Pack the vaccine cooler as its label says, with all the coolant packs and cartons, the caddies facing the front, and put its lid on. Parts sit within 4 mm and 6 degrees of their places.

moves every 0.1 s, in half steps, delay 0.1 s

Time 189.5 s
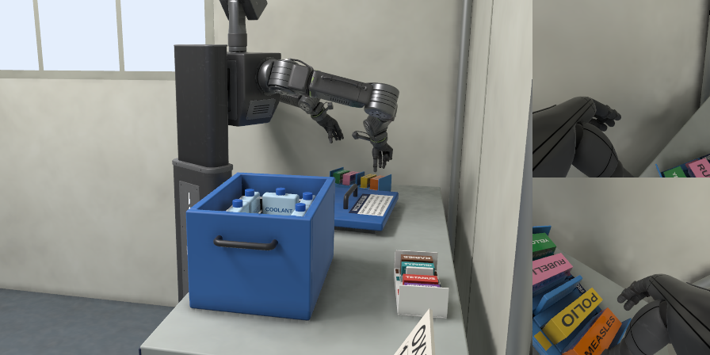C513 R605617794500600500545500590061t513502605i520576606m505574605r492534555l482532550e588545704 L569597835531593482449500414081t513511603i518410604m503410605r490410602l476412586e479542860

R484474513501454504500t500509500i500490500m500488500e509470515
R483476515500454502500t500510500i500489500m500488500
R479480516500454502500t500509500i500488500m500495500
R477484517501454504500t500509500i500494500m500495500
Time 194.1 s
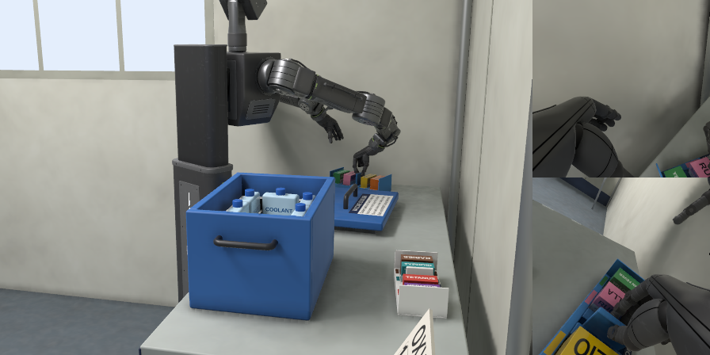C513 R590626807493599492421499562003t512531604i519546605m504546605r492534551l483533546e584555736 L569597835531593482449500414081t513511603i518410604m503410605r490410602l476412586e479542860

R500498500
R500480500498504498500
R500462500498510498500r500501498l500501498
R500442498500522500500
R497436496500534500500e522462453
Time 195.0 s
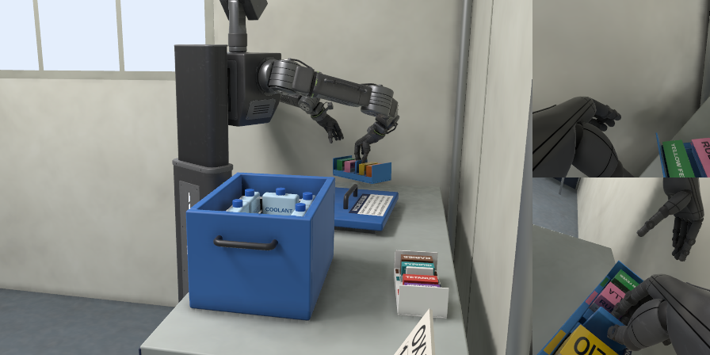C513 R591611807492599494444501583003t512531604i519546605m504546605r491535548l482534543e589546723 L569597835531593482449500414081t513511603i518410604m503410605r490410602l476412586e478542860

R501434494502546502500
R503436493500544502500
R505436493500544500500e506458466
R507436493500546500500e504456469
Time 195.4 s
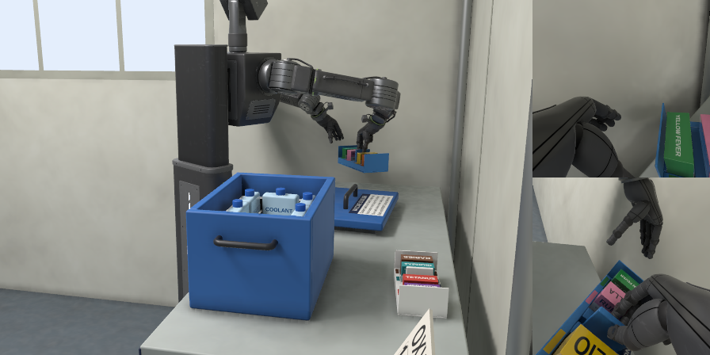C513 R591602806490599496466500594003t512531604i519547605m504546605r491535548l482535543e590541717 L569597835531593482449500414081t513511603i518410604m503410605r490410602l476412586e478542860

R508438490500546500500e502458467
R510438490500546500500e501462471
R514440487500546500500e501460471
R517442485500546500500
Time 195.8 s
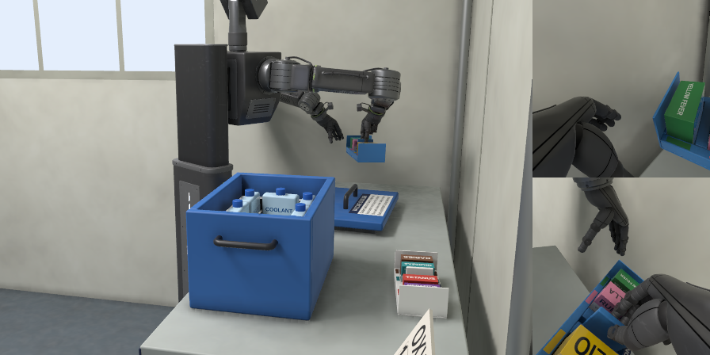C513 R594590804490599500496500600003t512531604i519546605m504546605r491535548l482535543e591532709 L569597835531593482449500414081t513511603i518410604m503410605r490410602l476412586e478542860

R523444479500546500500
R527446479500546500500
R530454474500546500500
R533462471500546500500
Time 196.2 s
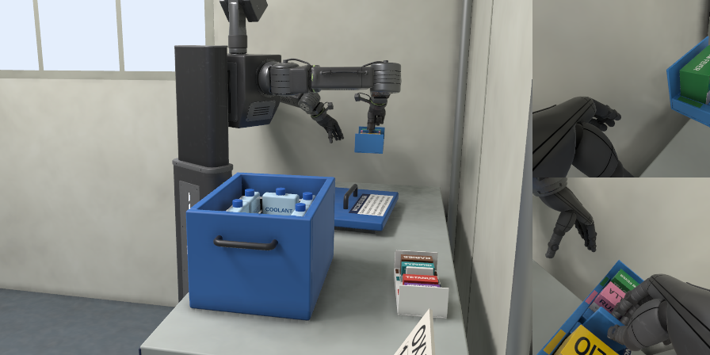C513 R598583801490599502521500598003t512531604i519547605m504546605r491535548l482535543e590528704 L569597835531593482449500414081t513511603i518410604m503410605r490410602l476412586e478543860

R539474468500544500500
R540486466500544500500t502520492r500501499l500501499
R537504471500544500500
R528518476500542498500
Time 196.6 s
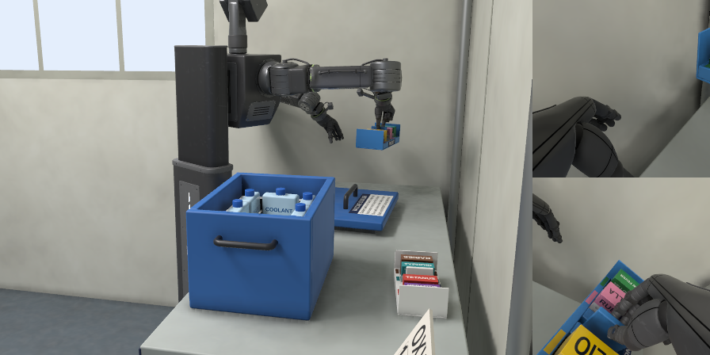C513 R606580795491599505549500587003t512531604i519546605m504546605r491536547l482535543e589526698 L569597835531593482449500414081t513511603i518410604m503410605r490410602l476412586e478543860

R517528485500536498500
R506526491500528498500e503506507
R499516496500518500500e502500510
hold
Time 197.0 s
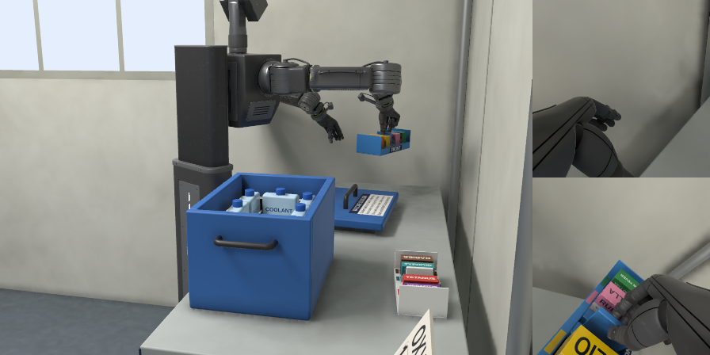C513 R609584793492599507564500577003t512531604i519546605m504546605r491536547l482536542e589528698 L569597835531593482449500414081t513511603i518410604m503410605r490410602l476412586e478543860

hold
hold
hold
hold
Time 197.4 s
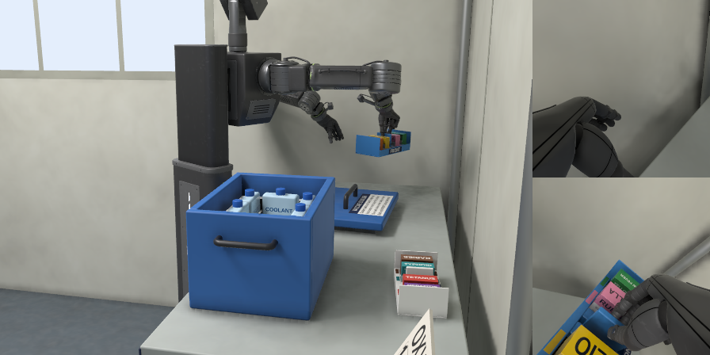C513 R609585793492599507565500576003t512531604i519546605m504546605r491536547l482536542e589527698 L569597835531593482449500414081t513511603i518410604m503410605r490410602l476412586e478542860

Rt501520492
R496494501
hold
hold
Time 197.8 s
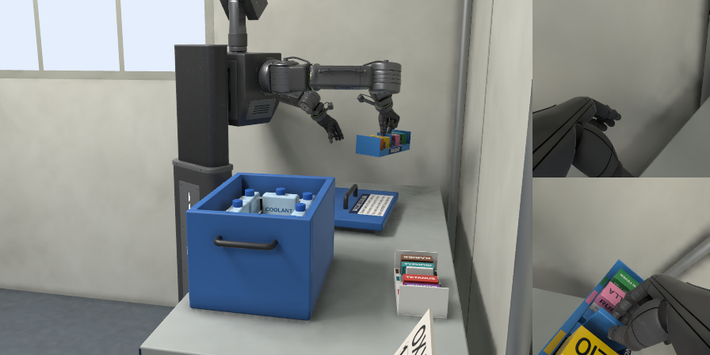C513 R609585793492599507565500576003t511531604i519546605m504546605r491536547l482536542e589527698 L569597835531593482449500414081t513511603i518410604m503410605r490410602l476412586e478542860

R496490501 L496494501
R496478499e501484504 L496482499e502486500
R496462499e501468504 L496466499e502470500
R496444499e501456504 L498448498e502456500
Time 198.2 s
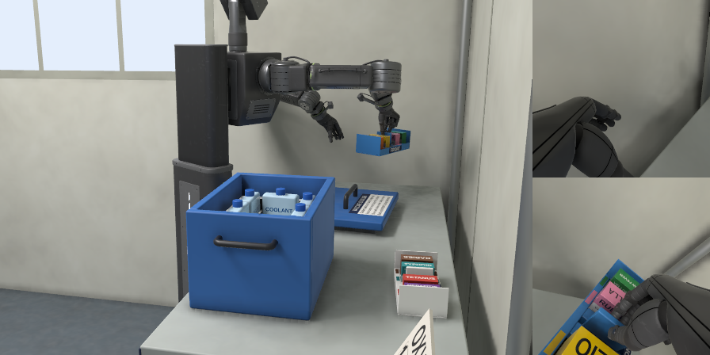C513 R609583793492599507565500576003t511531604i519546605m504546605r491536547l482536542e589527698 L569595835531593482449500414081t513511603i518410604m503410605r490410602l476412586e478542860

R496440499e501452504 L496444501e502452500
R496446501e501454504 L496448501e502454500
R498452500e501458506 L496456501e502458500
R498456500e501462506 L498460500e502462498
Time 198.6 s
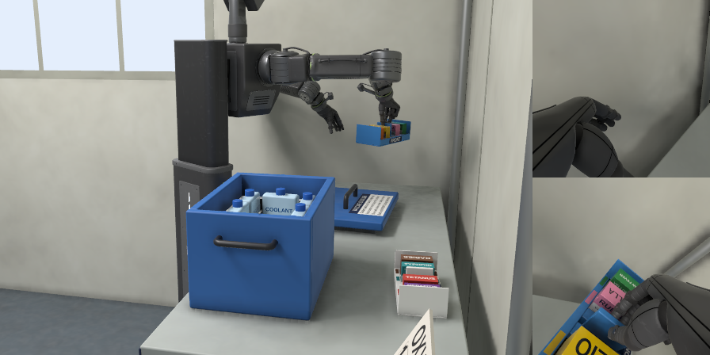C513 R609575793492599507565500576003t511531604i519546605m504546605r491536547l482536542e589519698 L569586835531593482449500414081t513511603i518410604m503410605r490410602l476412586e478534860

R498452498e501456504 L498456500e502458498
R496448499e501450504 L498452498e502452498
R496442499e501446504 L496446499e500446500
R496444499e501448506 L496448499e502448500
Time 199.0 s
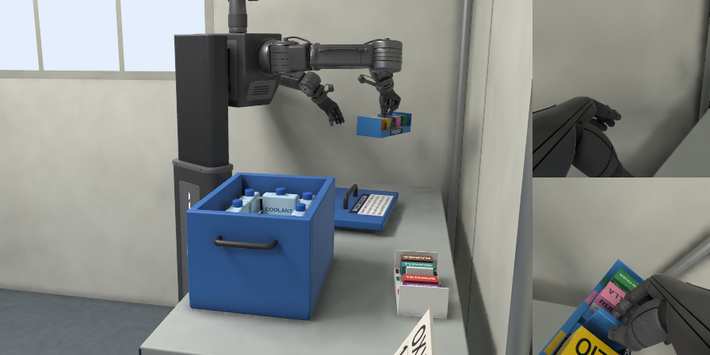C513 R609567793492599507565500576003t511531604i519546605m504546605r491536547l482536542e589511698 L569579835531593482449500414081t513511603i518410604m503410605r490410602l476412586e478526860

R496454501e501454506 L496456501e502456498
R496472501e501468508 Le500472498
hold
L496498499
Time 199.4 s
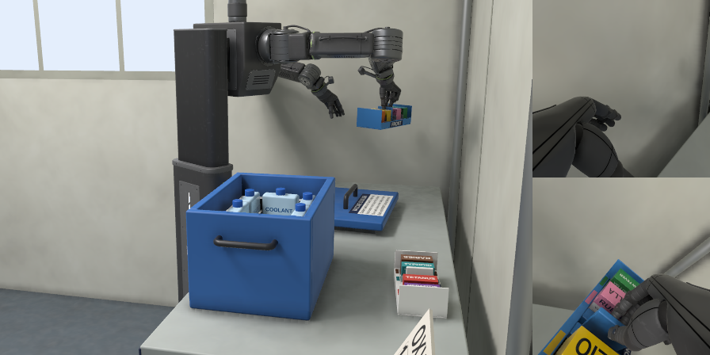C513 R609560793492599507565500576003t511531604i519546605m504546605r491536547l482536542e589503698 L569572835531593482449500414081t513511603i518410604m503410605r490410602l476412586e478518860

hold
hold
hold
B500500499
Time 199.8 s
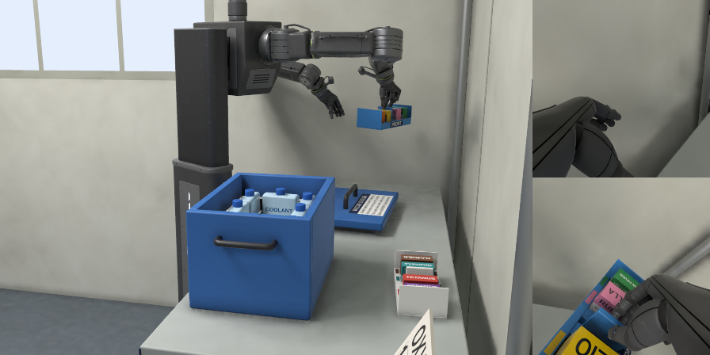C513 R609560793492599507565500576003t511531604i519546605m504546605r491536547l482536542e589502698 L569572835531593482449500414081t513511603i518410604m503410605r490410602l476412586e478518860

B500500495
B500501488
B500502481
B500503474
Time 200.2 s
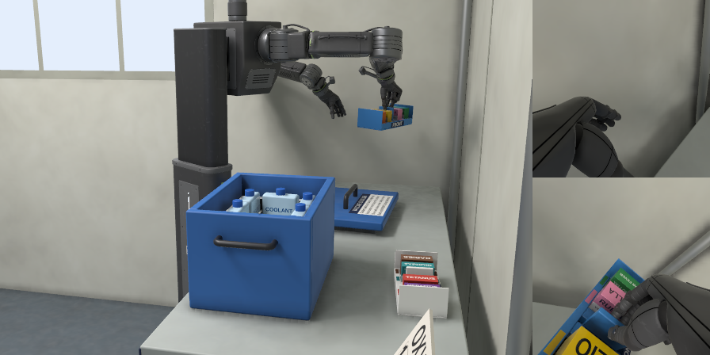C513 R610560789492599507568500574003t511531604i519546605m504546605r491536547l482536542e587502695 L572572832530593481447500415081t513511603i518410604m503410605r490410602l476412586e482518860

B499503468
B499503461
B500504455
B500504450
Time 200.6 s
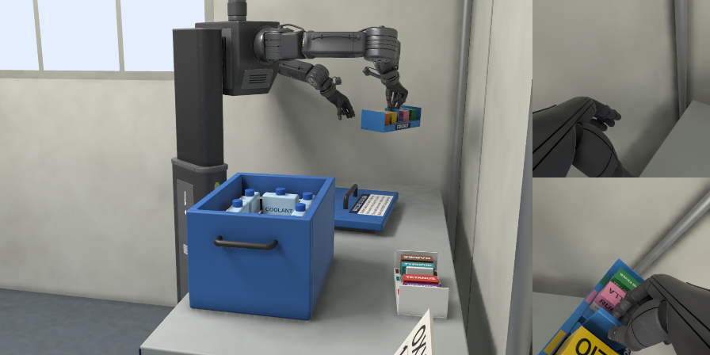C513 R613560776493599508574500567003t511531604i519546605m504546605r491536547l482536542e582502686 L579572822528593479439500421081t513511603i518410604m503410605r490410602l476412586e490518859

B499505445
R496494501 B499505439
B500506434
B500506430
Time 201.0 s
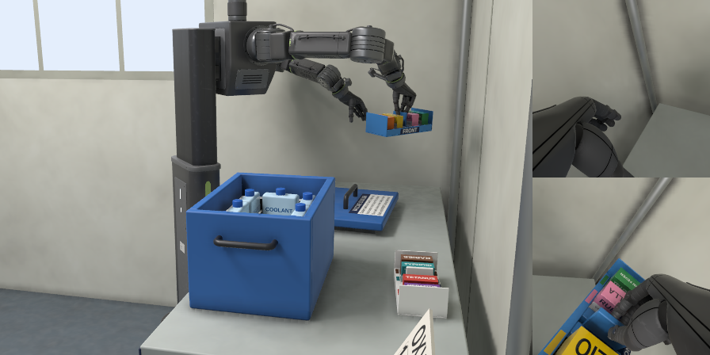C513 R614560748495599509586500551003t511531604i519546605m504546605r491536547l482536542e565502664 L590572800524593473425500434081t513511603i518410604m503410605r490410602l476412586e512518853

B499507427
B499507423
B499507420
B500507418
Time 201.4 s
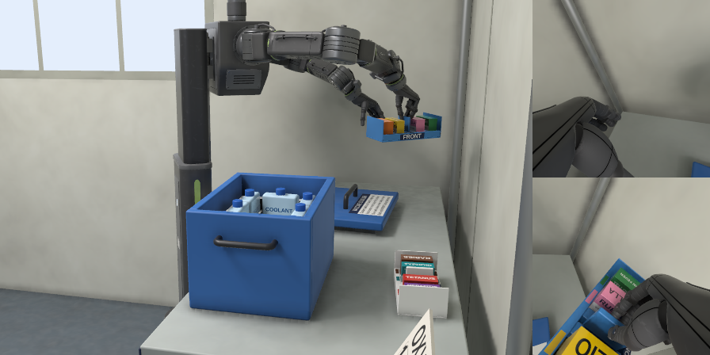C513 R611560720497599510594500533003t511531604i519546605m504546605r491536547l482536542e549502650 L597572776518593469413500450081t513511603i518410604m503410605r490410602l476412586e528518845

B500507417
B499508415
R496494503498500500500 B499508414
R494494503 B499508414
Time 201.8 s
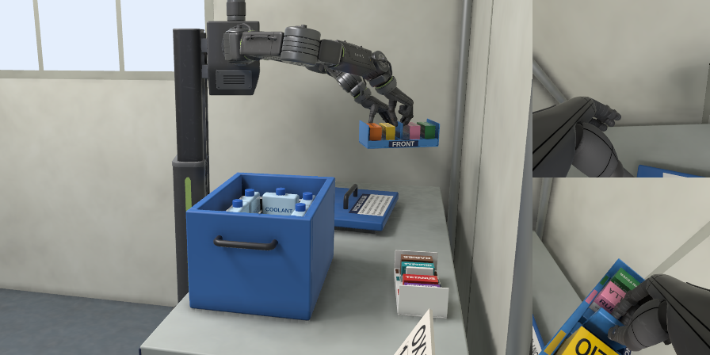C513 R598560687499599510600500508003t511531604i519546605m504546605r491536547l482536542e521502635 L599572745510593466403500474081t513511603i518410604m503410605r490410602l476412586e549518829

B500507415
B500507416
B500507418
B499507419
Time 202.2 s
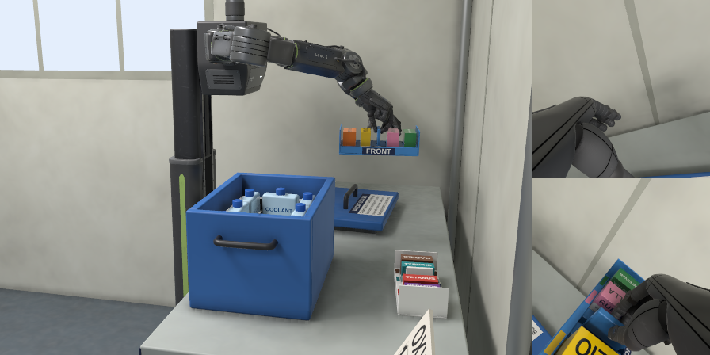C513 R577560658501600510599500483003t511531604i519546605m504546605r491536547l482536542e489502626 L592572713501593464400500499081t513511603i518410604m503410605r490410602l476412586e566518807

B499507422
B499507425
B499507429
B500506433
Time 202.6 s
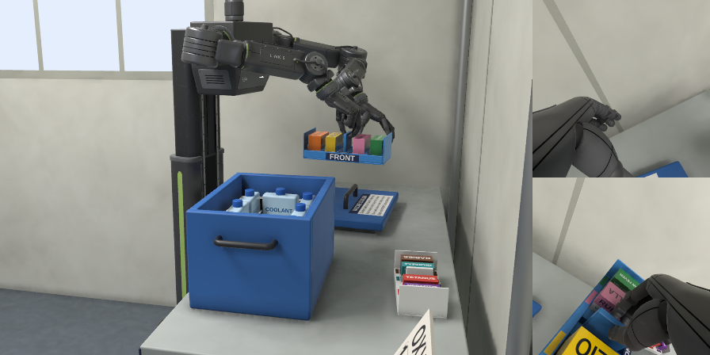C513 R552560637504600509592500461003t511531604i519546605m504546605r491536547l482536542e459502626 L580572687493593465402500522081t513511603i518410604m503410605r490410602l476412586e575518784

B500505437
B500505442
B499505447
B499504453
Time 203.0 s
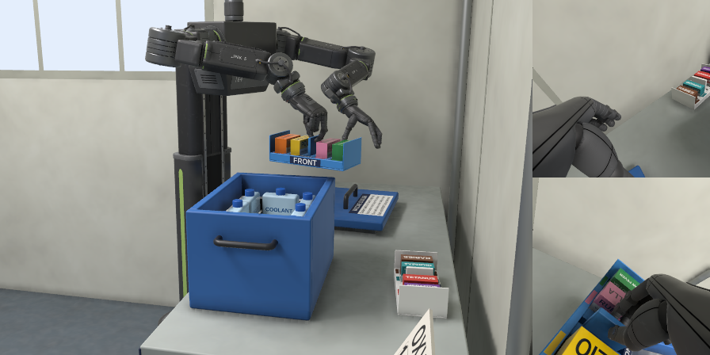C513 R529560624505600508583500445003t511531604i519546605m504546605r491536547l482536542e435502631 L566572668486593467408500539081t513511603i518410604m503410605r490410602l476412586e579518764

B499503459
B500503465
B500503471
B500502478
